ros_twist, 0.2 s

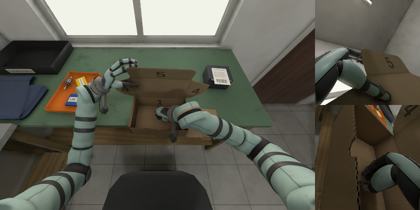R 410 -21 776, 7 -4 -100, 66 75 2, 12, tips 12 28 105, 17 52 106, 4 52 105. L 470 76 990, 25 -96 -9, 12 12 -99, 81, tips 20 10 104, 16 -87 105, 3 -88 105. Base. Head 0 45. Camera 188 1 1262, 52 0 -85, 0 -100 0

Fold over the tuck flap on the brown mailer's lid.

right_twist: {linear: {x: 0.000, y: 0.000, z: 0.000}, angular: {x: 0.00, y: 0.00, z: 0.00}}
right_gripper: {position: 0.022}
right_thumb: {thumb_x: 0.000, thumb_y: 0.000, thumb_z: 0.000}
right_index: {index_x: 0.000, index_y: 0.000, index_z: 0.000}
right_middle: {middle_x: 0.000, middle_y: 0.000, middle_z: 0.000}
left_twist: {linear: {x: -0.035, y: 0.001, z: -0.016}, angular: {x: 0.01, y: -0.73, z: -0.03}}
left_gripper: {position: 0.047}
left_thumb: {thumb_x: 0.011, thumb_y: -0.133, thumb_z: 0.005}
left_index: {index_x: -0.002, index_y: 0.089, index_z: 0.005}
left_middle: {middle_x: 0.000, middle_y: 0.054, middle_z: 0.000}
cmd_vel: {linear: {x: 0.000, y: 0.000}, angular: {z: 0.00}}
head: {pan: 0.00, tilt: 0.00}
